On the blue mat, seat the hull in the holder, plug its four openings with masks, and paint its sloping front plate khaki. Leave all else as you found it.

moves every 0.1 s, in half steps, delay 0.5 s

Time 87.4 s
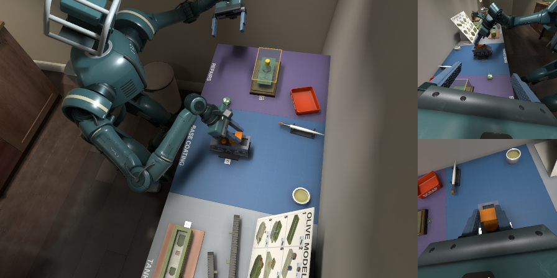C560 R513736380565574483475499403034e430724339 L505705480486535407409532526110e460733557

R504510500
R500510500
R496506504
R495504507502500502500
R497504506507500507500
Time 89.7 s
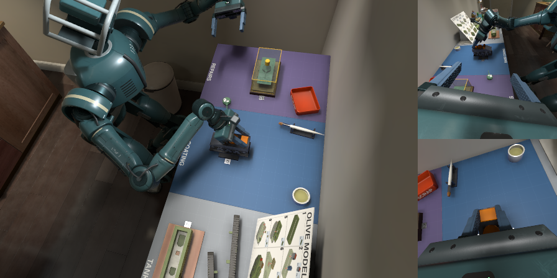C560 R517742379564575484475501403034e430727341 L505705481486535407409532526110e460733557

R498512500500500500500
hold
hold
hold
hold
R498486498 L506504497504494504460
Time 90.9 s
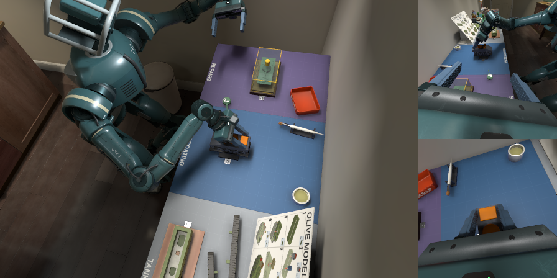C560 R517742379564575483475500403044e430727340 L505705480487536407408530525106e460733557

R402490507497482490500 L521518490522476516500
R420492505499484492500 L517516492517480514500
R444496505499488494500 L512512495513484509500
R470498505 L506506499506492503500
hold
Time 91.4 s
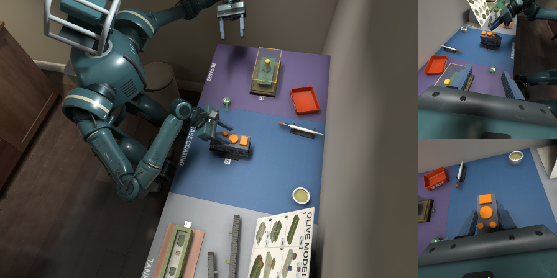C560 R501733380571570492487501401049e419726332 L510710478499551414401514509061e461728558

hold
hold
hold
R500492500e498488496 L500492500
R500480500e496474496 L500480500e502480498
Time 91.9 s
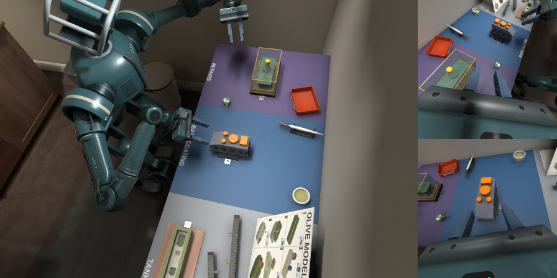C560 R483731382576565500499500400060e404725324 L514713476507562422400504495030e464725556

R500466498e496464498 L500464500e502464498
R500454500e498456500 L500454500e502454500
R500444500e502450500 L500446500e504450498
R500444500e502450500 L500444500e504448498
R500450500e500454500 L500450500e502452498
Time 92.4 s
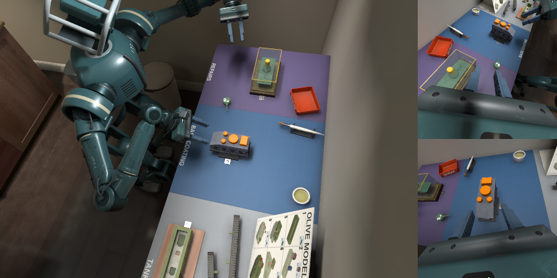C560 R483729382576565500499501400060e404722324 L514711476507562422400504495030e464723556

R500454500e500454500 L500454498e502454500
R500458500e498458498 L500458498e500458500
R500460500e498458500 L500458500e500458500
R500458500e498456500 L500458500e500456500
R500458502e498456498 L500460500e498456502
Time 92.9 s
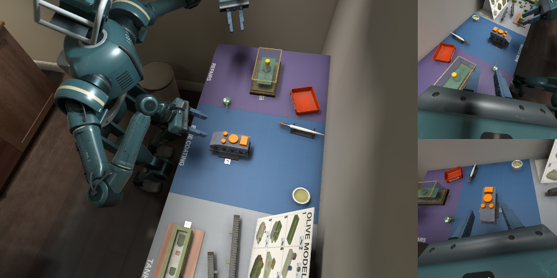C560 R483715382576565500499501400060e405709324 L514697476507562422400504495030e465710556

R500468500e494460499 L500468500e494460505
R500482500e494478499 L500482500e496476504
hold
hold
hold
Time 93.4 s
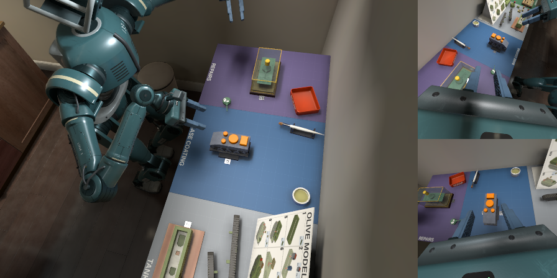C560 R483703382576565500499501400060e405697324 L514686476507562422400504495030e465698556

hold
hold
B501499500
B503496500
B507491500
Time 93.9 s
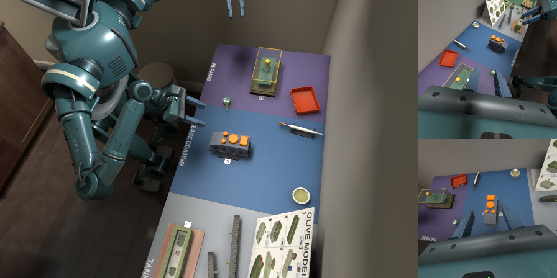C560 R483701382576565500499501400060e404694324 L514684476507562422400504495030e464695556

B511485501
B515480501
B519476501
B522473501
B524470501
B525467501
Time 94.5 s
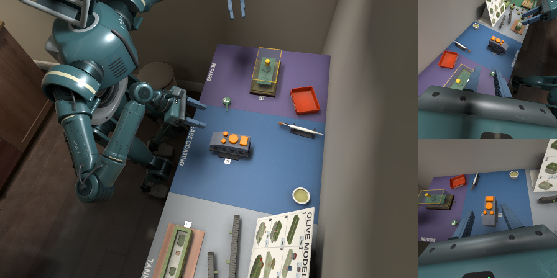C560 R484701379576565500499500400060e405694322 L515683474507562422400504495030e465695554

B527465501
B528463502
B529463502
L500500500 B529463501
B529463501
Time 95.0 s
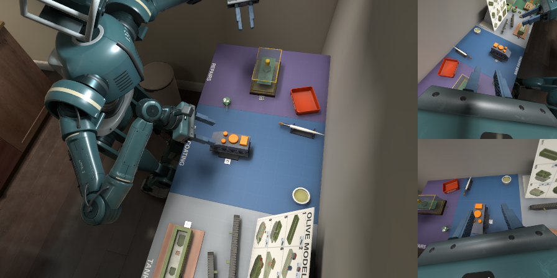C560 R491701363576565500499501400060e412694306 L522684457507562422400504494030e471695539

B527465501
B525467501
B523470501
B521473501
B518477501
